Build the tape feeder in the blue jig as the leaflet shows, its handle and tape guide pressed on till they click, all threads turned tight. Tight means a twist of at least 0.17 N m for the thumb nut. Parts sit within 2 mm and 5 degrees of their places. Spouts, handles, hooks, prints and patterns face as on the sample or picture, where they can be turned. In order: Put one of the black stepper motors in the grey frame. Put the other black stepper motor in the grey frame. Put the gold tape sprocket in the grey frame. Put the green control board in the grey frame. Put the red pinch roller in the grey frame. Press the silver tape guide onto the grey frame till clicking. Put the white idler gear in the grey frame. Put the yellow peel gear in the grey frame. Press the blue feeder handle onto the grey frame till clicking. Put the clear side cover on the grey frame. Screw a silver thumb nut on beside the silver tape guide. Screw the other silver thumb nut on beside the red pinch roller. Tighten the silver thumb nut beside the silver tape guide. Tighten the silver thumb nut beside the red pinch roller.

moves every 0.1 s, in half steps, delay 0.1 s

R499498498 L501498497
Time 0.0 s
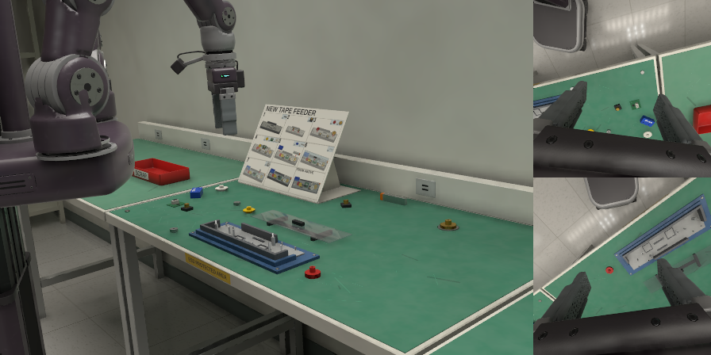C514 R475552563500600500477500597094e442449522 L377558673500600500477500597094e387451625

R499504498 L501502497
R501514497e500516500 L499514498e501516502
R501528497e500532500 L499528498e500532500
R499542498e500542500 L501540497e500544500
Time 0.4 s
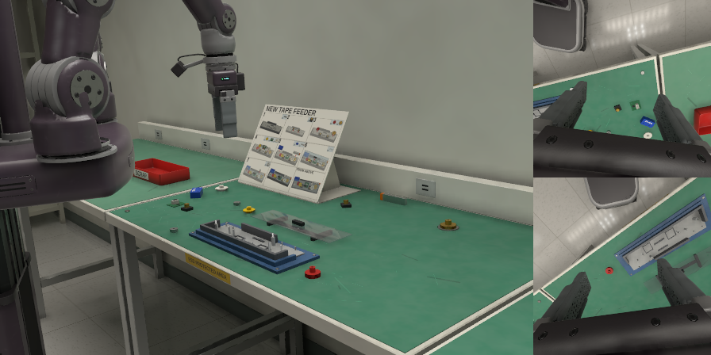C514 R476554563500600500477501597094e442450522 L377560673500600500477500597094e387452625

R498552496e502546505 L501550497e498548505
R500552496e503546503 L499552498e499548507
R501546497e501544502 L499544498e499544503
R499540498e500542500 L499538498e500542500
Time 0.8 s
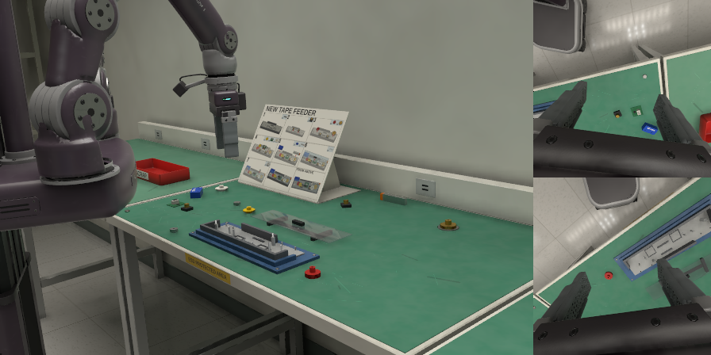C514 R475564562500600500477501597094e442459523 L377571673500600500477500597094e387462626

R499538498e500542500 L501538497e500542500
R499542498e500544500 L499540498e501544502
R501542497e500544500 L499542498e500544500
R501542497e500544500 L499542498e500544500
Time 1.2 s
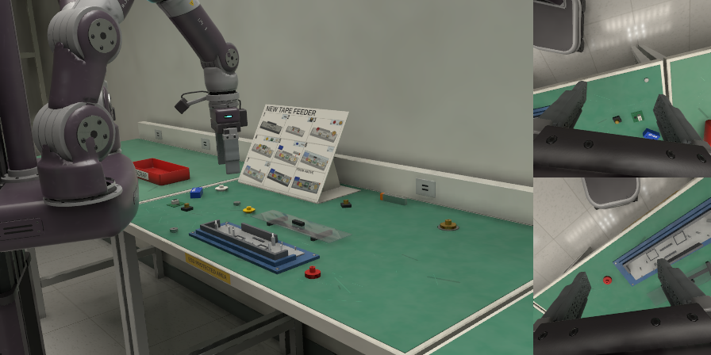C514 R475573563500600500477500597094e442468523 L377579673500600500477500597094e387471626

R499540498e500542500 L501540497e500542500
R499538498e497542499 L501536497e501540497
R499526498e496538495 L499526498e501536493
R501512497 L499510498
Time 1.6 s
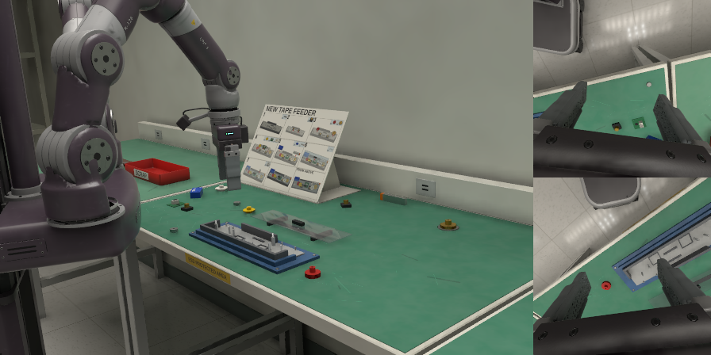C514 R475582563500600499477501597094e442477523 L377588673500600500477500597094e387480626

hold
hold
hold
R499500498
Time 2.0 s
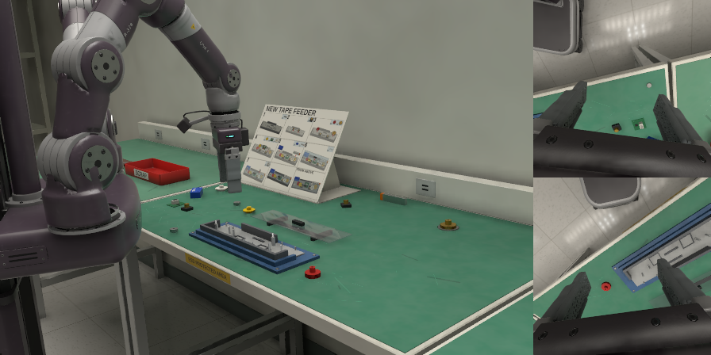C514 R476582562500600500477500597094e442480522 L377588673500600500477500597094e387482625

R501500497500500500460 L501500497500500500460
R508504490500506500460 L511506499500500500460
R520510480501512502460 L524512504500498500471
R537520466501520502486 L543524513
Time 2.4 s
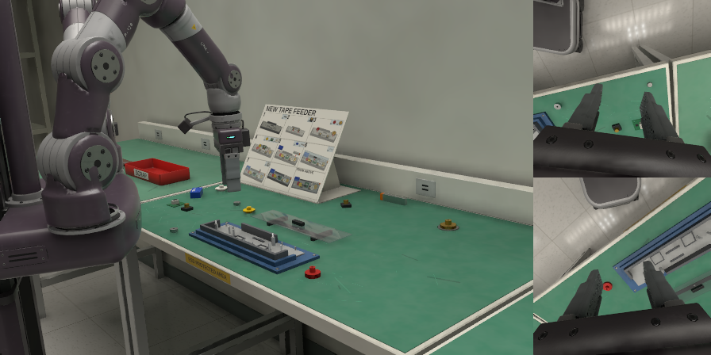C514 R477583561500600500480500598053e442480522 L379589673500600500477500597052e387482625

R555528451500524500500 L562536520500498500500
R567534441500528500500 L574544523500496500500
R572536436499530498500 L580548527
R574536436499528498500 L580550527502496499500
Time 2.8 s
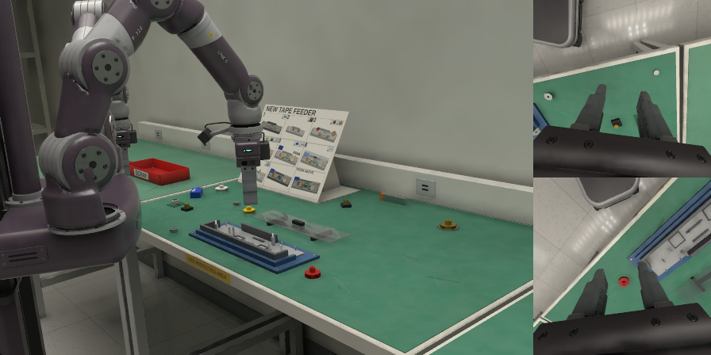C514 R488589551499600500498500600044e449482520 L392597678499600500475500597044e392487632

R573536434499528498500 L580550527
R572536432499530498500 L582548526501498497500
R571536435499530498500 L582548526501496497500
R573536434499528498500 L582550526
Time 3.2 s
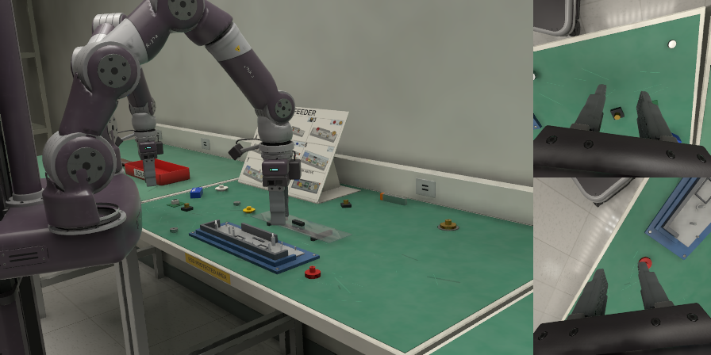C514 R501596540499600500516500599044e460488516 L407607683499600499473500596044e402495640

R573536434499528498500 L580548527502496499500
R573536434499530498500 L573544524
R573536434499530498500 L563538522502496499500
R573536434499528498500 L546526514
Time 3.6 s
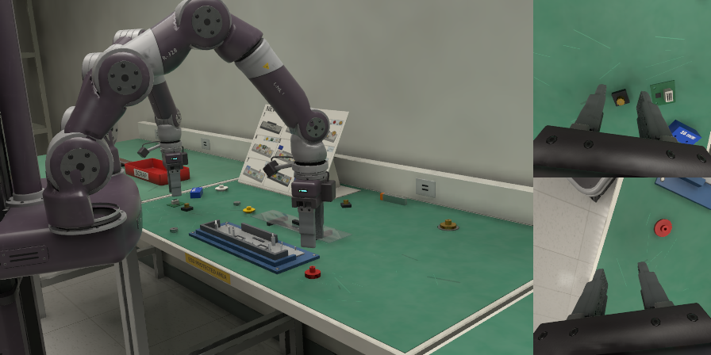C514 R516604526499600500537500593044e472496511 L424617688499600499470500596044e412505647

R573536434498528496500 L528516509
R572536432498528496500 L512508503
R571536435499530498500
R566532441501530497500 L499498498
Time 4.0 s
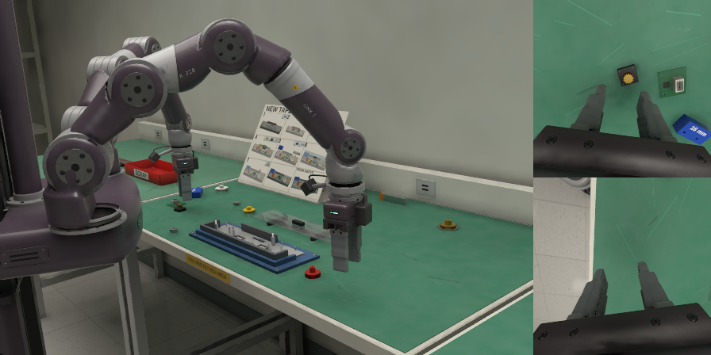C514 R533613511499600500557501582044e482506504 L431622691500600500469500595044e417511649

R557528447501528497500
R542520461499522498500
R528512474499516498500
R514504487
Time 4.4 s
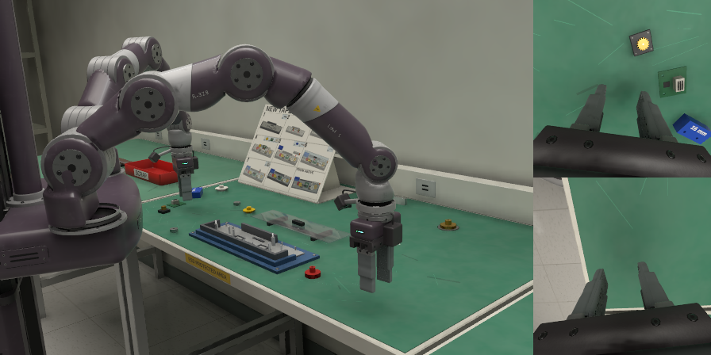C514 R544618501499600500571500570044e490517498 L431622691500600500469500595044e416511649

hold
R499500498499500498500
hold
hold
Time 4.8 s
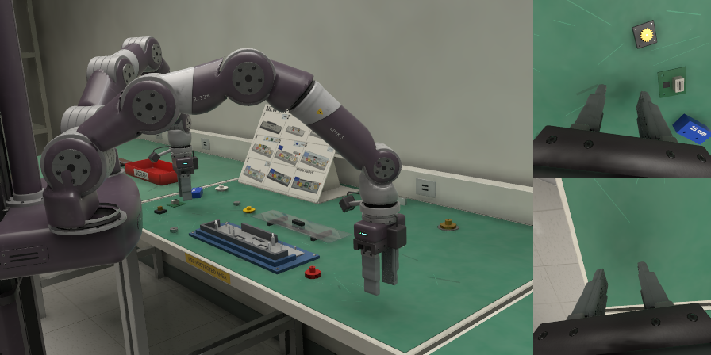C514 R545619500500600500573500569044e490518497 L431622691500600500469500595044e416511649

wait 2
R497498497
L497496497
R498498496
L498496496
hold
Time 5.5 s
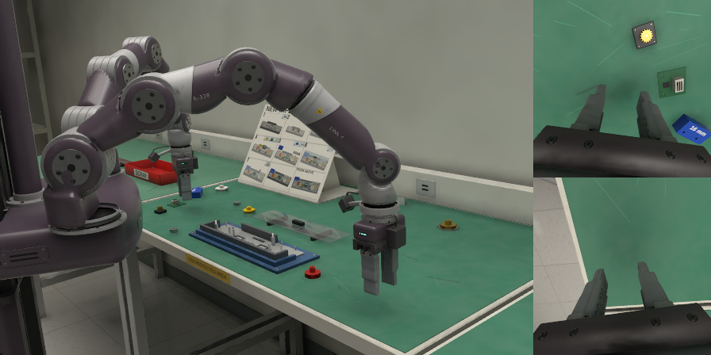C514 R545619500500600500573500569044e490518497 L431621691500600500469500595044e416510649

hold
L479498497
L455498494500502500500
L427500489
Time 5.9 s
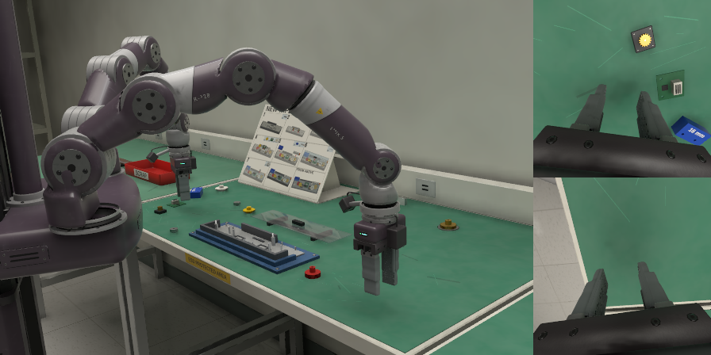C514 R545619500500600500573500569044e490518497 L428621690500600500469500595044e416510649

L411500488500504500500
L423500489500504500500
L448498493
R499498498 L476498496
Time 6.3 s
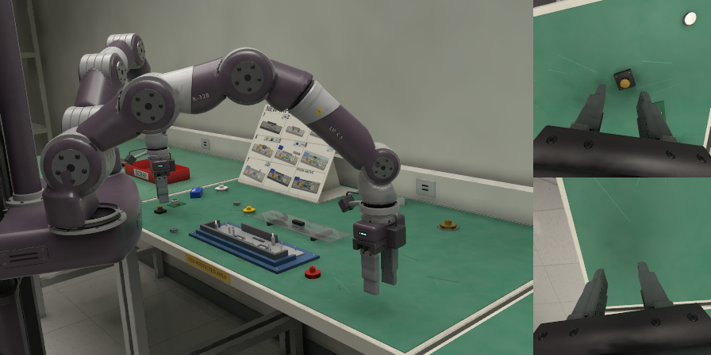C514 R545619500500600500573500569044e490518497 L413622689500600500472500596044e406508650

hold
hold
hold
L499518498500500500497
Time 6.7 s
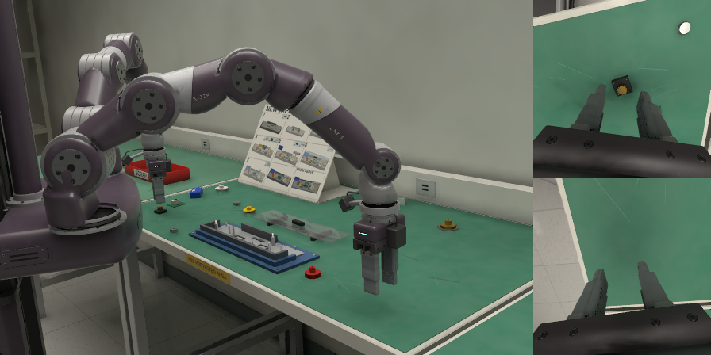C514 R545619500500600500573500569044e490518497 L411622689500600500472500596044e404508650

L499536498
L498536496500502500500
L499520498502502499500
L499510498
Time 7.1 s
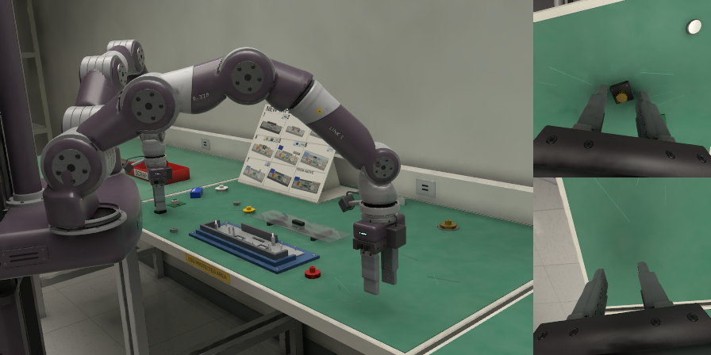C514 R545619500500600500573500569044e490518497 L411628689500600499473500596041e405512652

hold
hold
L499498498500500500460
hold
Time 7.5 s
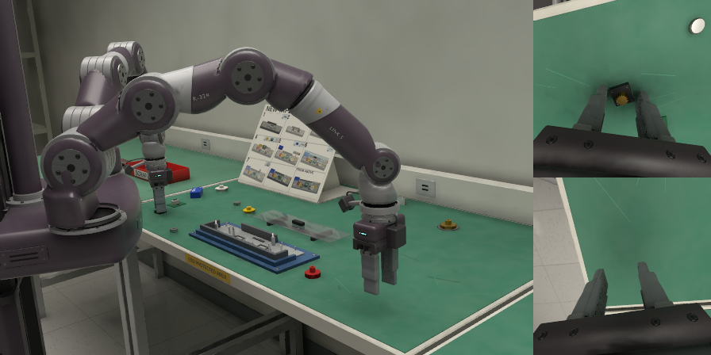C514 R545619500500600500573500569044e490518497 L411629689500600500473500596041e405513652

hold
hold
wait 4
L498498496
L498488496
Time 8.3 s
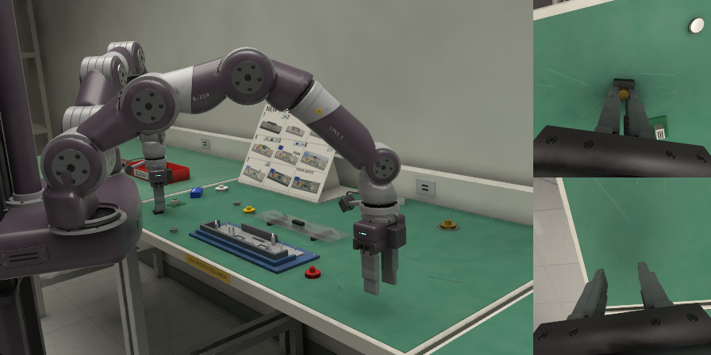C514 R545619500500600500573500569044e490518497 L411629689500600500473500596012e405513652

L500474496
L505454491500502500500
L511440482500504500500
L529438463500504500500
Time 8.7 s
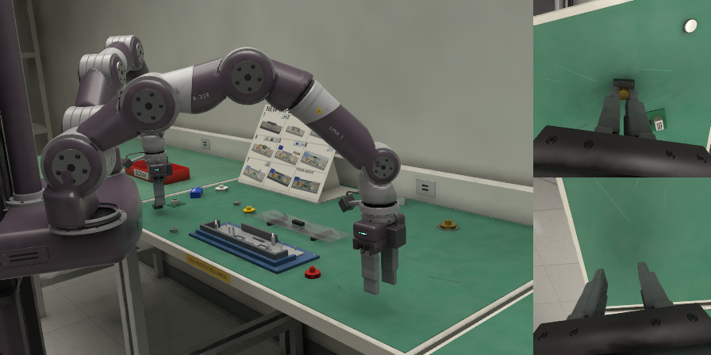C514 R545619500500600500573500569044e490518497 L412623687500600500474500596012e405509650

L543448441500504500500
L557468423
L565486415497504499500
L568496412497504499500
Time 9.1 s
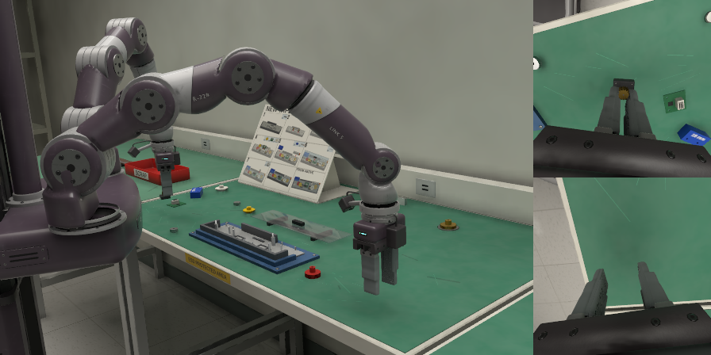C514 R545619500500600500573500569044e490518497 L422614675500600501476499597012e410498641

L568498412499504498500
L566498413499504498500
L568498412
L568498412497504499500
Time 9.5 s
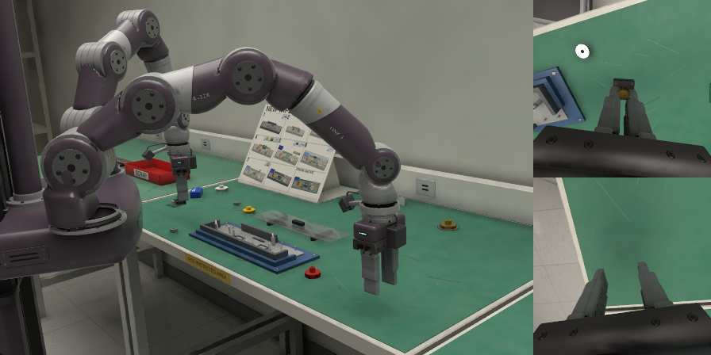C514 R545619500500600500573500569044e490518497 L436614657500600501479499598012e419494632

L568498412
L568500412499504498500
L568500412499504498500
L568498412499504498500
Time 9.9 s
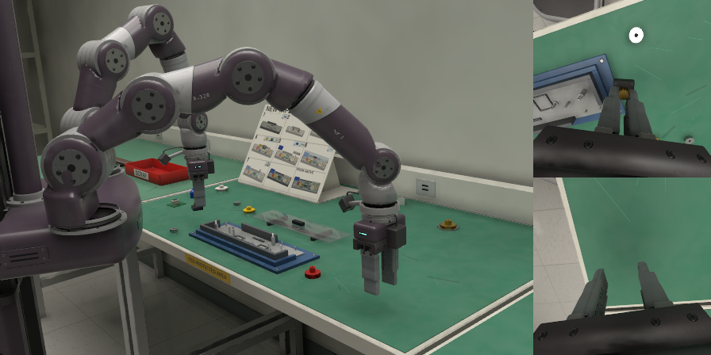C514 R545619500500600500573500569044e490518497 L448614641500600501481499598012e430493622

L568498412
L568500414497504499500
L567500415497504499500
L559504422499504498500
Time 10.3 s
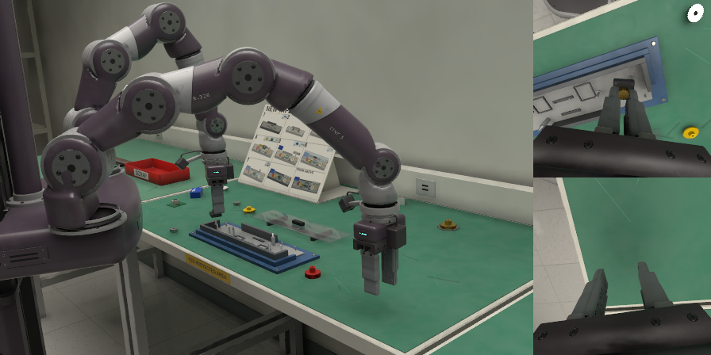C514 R545619500500600500573500569044e490518497 L464614621499600501484499599012e439493610

L550508436499504498500
L533512456
L518514476
L507510492
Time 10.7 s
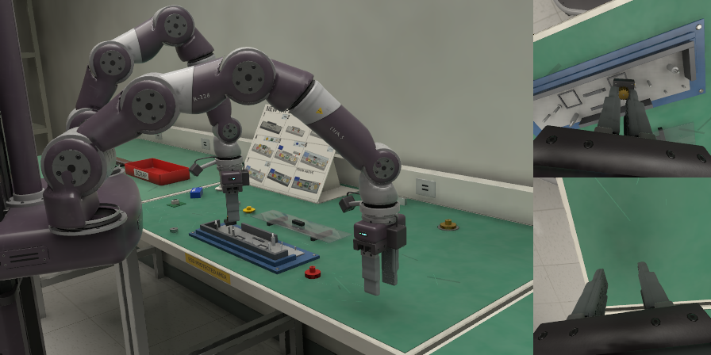C514 R545619500500600500573500569044e490518497 L473616609500600501486499599012e446495601

hold
hold
hold
L497498499
L497498499500498500500
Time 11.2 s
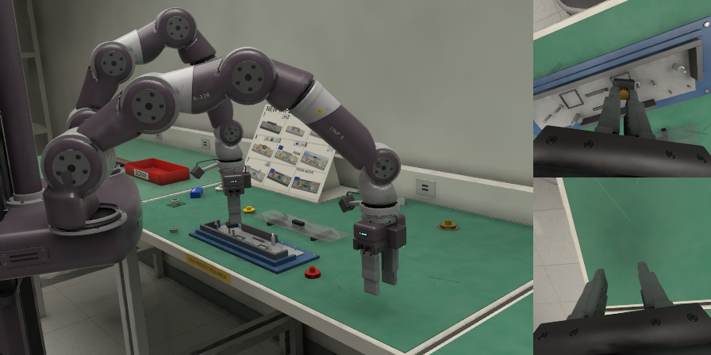C514 R545619500500600500573500569044e490518497 L474617608500600500486500599012e447496601

L501502502500486500500
L503506503500472500500
L504508505500464500500
L503508503500464500500
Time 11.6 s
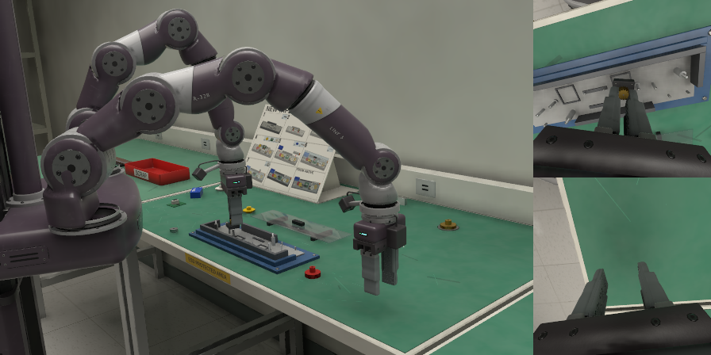C514 R545619500500600500573500569044e490518497 L474618608500600500473500596012e448497601

L503508503500464500500
L503510503500466500500
L501516502502478504500
L498522501502492508500
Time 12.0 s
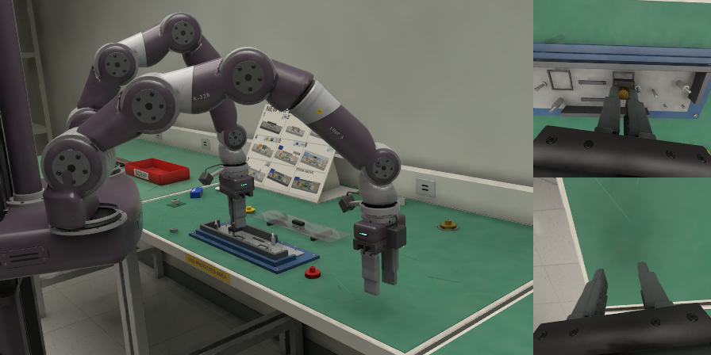C514 R545619500500600500573500569044e490518497 L475621609499600500450500586012e449499602

L498522501502500510500
L498516501501500511500
L498510501501500506500
L497506499
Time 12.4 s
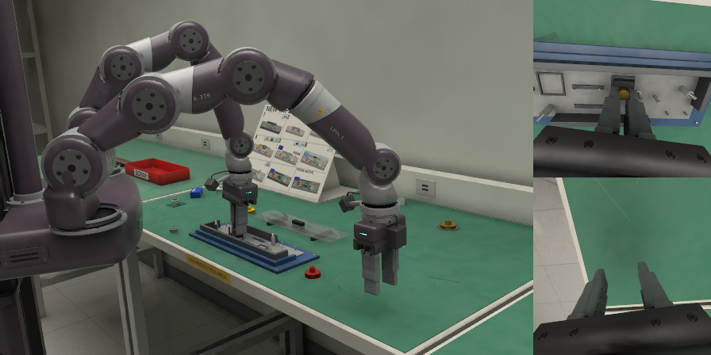C514 R545619500500600500573500569044e490518497 L475625609492600501449495586012e453504602

L497502499
L499500498
L502500499
L502500499
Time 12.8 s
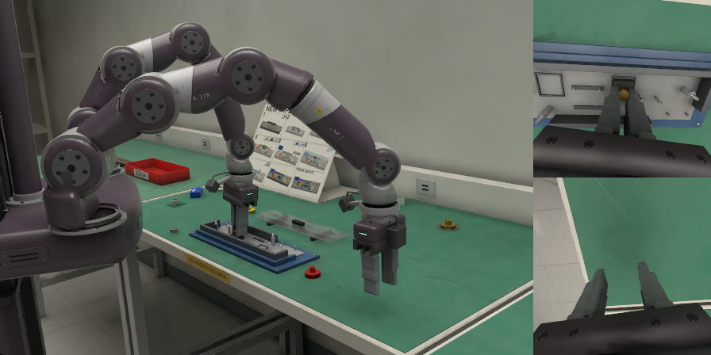C514 R545619500500600500573500569044e490518497 L476626609492600501449495586012e454504602

L502498499500500496500
L500498500500500491500
L498500501499500487500
L497500499497500488500
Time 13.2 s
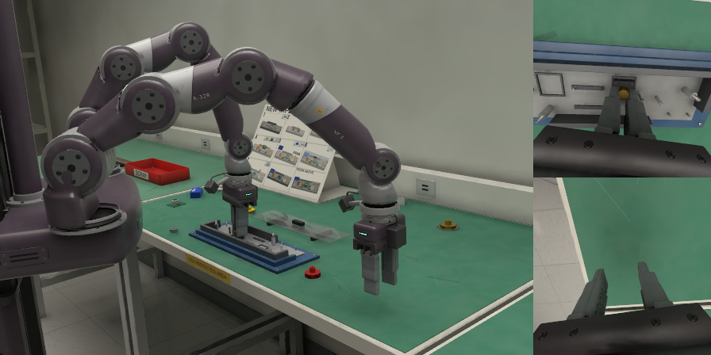C514 R545619500500600500573500569044e490518497 L476626609496600501449497586012e454504602

L496500500
hold
hold
L497500499502500499510
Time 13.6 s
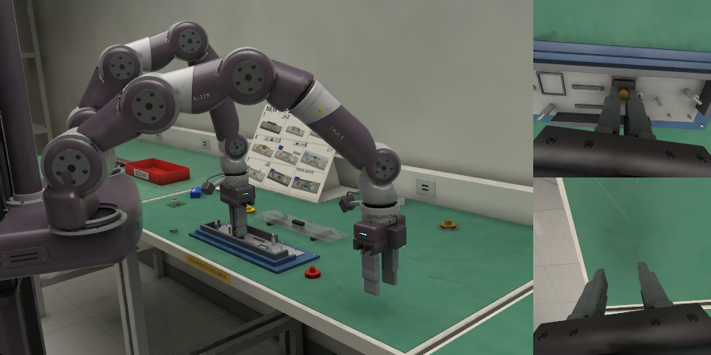C514 R545619500500600500573500569044e490518497 L476626609500600500449500586012e453504603

L497500499500500500508
L498500501500500500500
L498500501
hold
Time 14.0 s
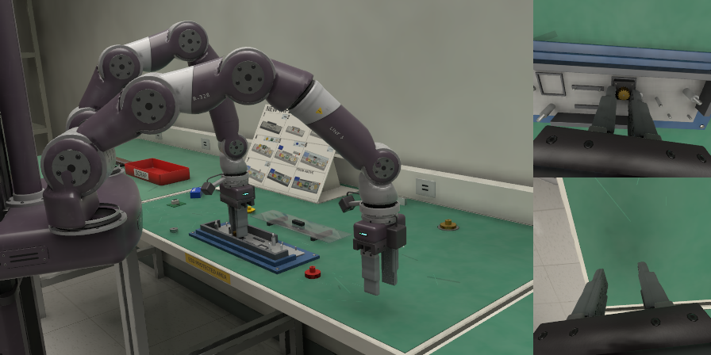C514 R545619500500600500573500569044e490518497 L476626609500600500449500586020e453504603

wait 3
L497498499
L497488499
L499474498500502500524
L513458490500508500500
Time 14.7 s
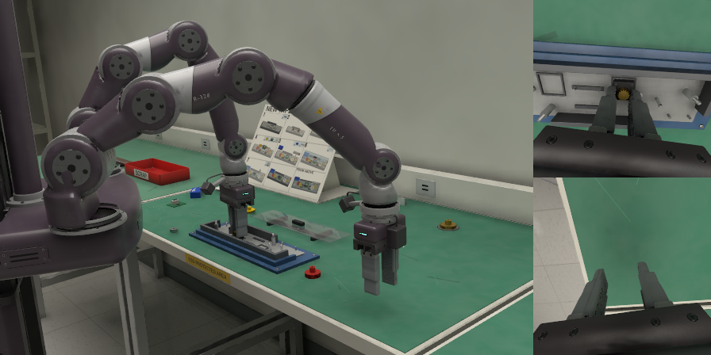C514 R545619500500600500573500569044e490518497 L475626609500600500449500586020e452503603

L530452480500514500500
L558464463500524500500
L579480446500532500500
L590494437500536500500
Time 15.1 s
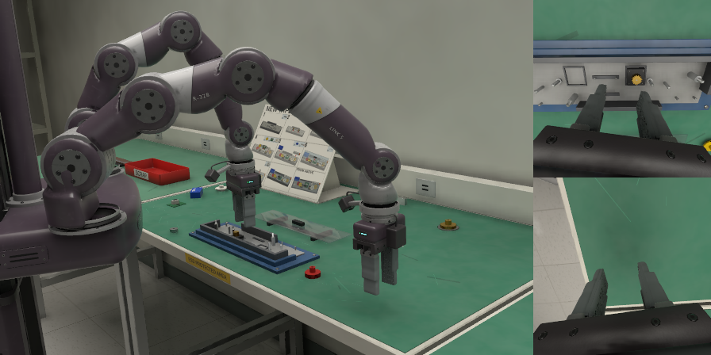C514 R545619500500600500573500569044e490518497 L482617605500600500458500591044e451498598

L592498436499538498500
L593500433497538499500
L589500435497536499500
L582502443499536498500
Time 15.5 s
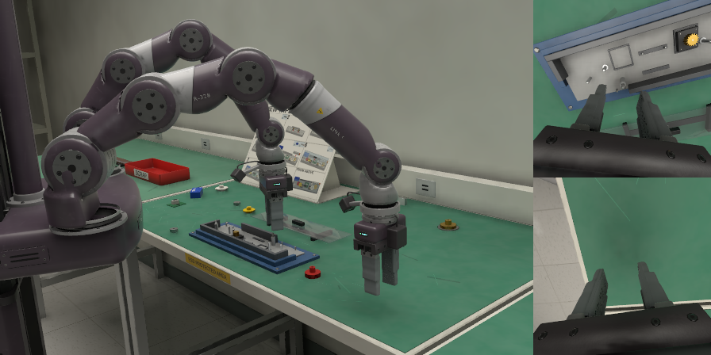C514 R545619500500600500573500569044e490518497 L501616591499600501483499599044e458504589

L571502452499536498500
L549504467499528498500
L528506479499518498500
L512504492499510498500
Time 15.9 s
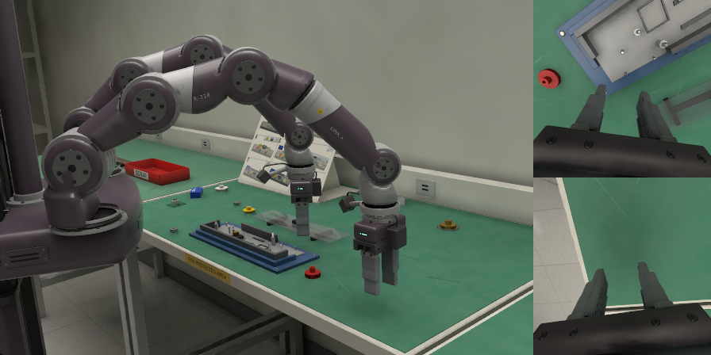C514 R545619500500600500573500569044e490518497 L515617581499600501505499600044e465512583

L504500498
hold
hold
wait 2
L497500503
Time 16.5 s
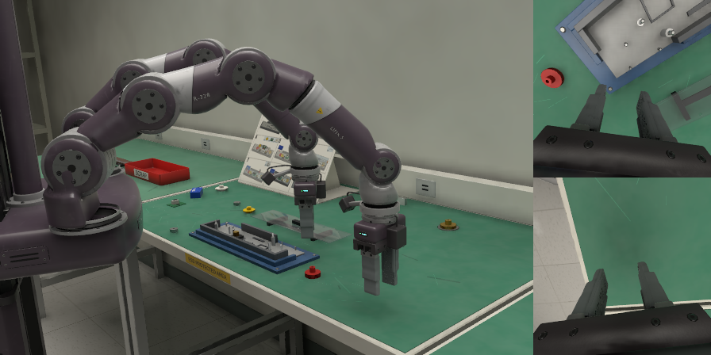C514 R545619500500600500573500569044e490518497 L517618579500600500512500599044e466514582

hold
hold
hold
B502500502
B509502507
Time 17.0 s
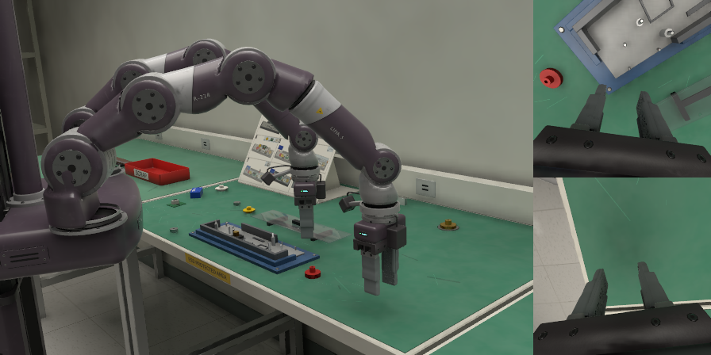C514 R545619500500600500573500569044e490518497 L517618580500600500512500599044e466514582

B518504515
B528506523
L502502505 B537507531
B545509537
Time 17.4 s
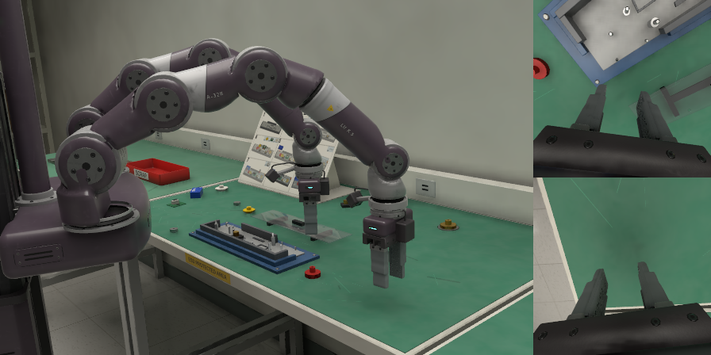C514 R552618509500600500570500572044e498518504 L521617587500600501508499600044e470514588

B552511542
B556512546
B559513549
B560514551
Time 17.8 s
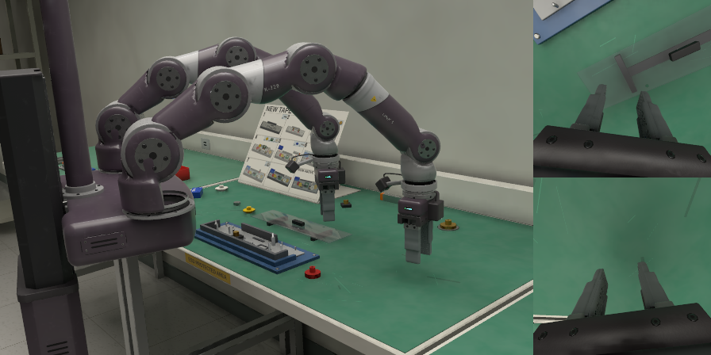C514 R571619533500600500562500578044e520518526 L532618608500600500498500600044e482514607

B560514550
B559513549
B556512546
B551511542
